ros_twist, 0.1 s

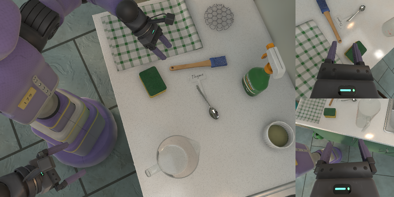R 309 -104 265, 37 70 -60, 90 -43 5, 68. L 351 321 118, 76 -3 -65, 10 -98 16, 40. Camera 480 -57 939, -12 24 -96, 88 47 1

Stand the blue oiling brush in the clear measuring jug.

right_twist: {linear: {x: 0.000, y: 0.000, z: 0.000}, angular: {x: 0.00, y: 0.00, z: 0.00}}
right_gripper: {position: 0.068}
left_twist: {linear: {x: 0.073, y: 0.001, z: -0.102}, angular: {x: 0.12, y: 0.13, z: 0.63}}
left_gripper: {position: 0.040}
